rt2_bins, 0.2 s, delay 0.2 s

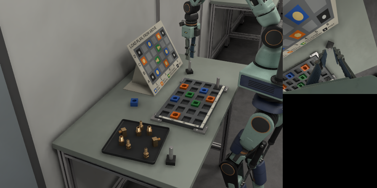R 482 -6 113, -1 0 -100, 0 -100 0, 28. Base. Camera -430 1372 871, 59 -62 -53, -74 -67 -4

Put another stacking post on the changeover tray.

0 128 128 125 128 128 128 203 128 128 128
